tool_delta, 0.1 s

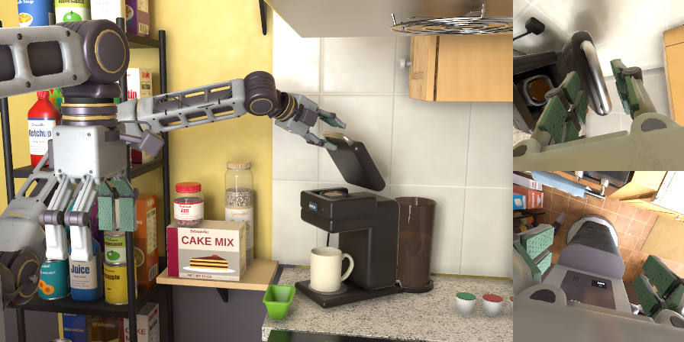R -198 192 621, 0 100 0, -17 0 -98, 112. L 178 113 1264, 74 42 52, 39 -90 18, 45. Camera 532, 0 16 99, 100 0 0

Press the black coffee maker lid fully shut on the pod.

R500500500500500500500 L500500501500500500460
